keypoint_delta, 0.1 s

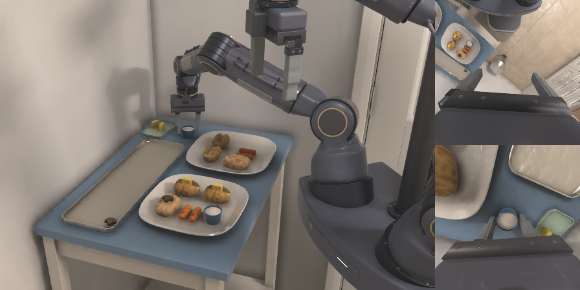R -93 741 1539, 0 100 0, -100 0 -9, 53. L 92 284 780, 0 100 0, 34 0 -94, 110. Base. Camera 766, 0 46 89, 100 -1 0

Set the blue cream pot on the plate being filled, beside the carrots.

R500502499496501501505501501 L500500500500500500500500500 B500500500
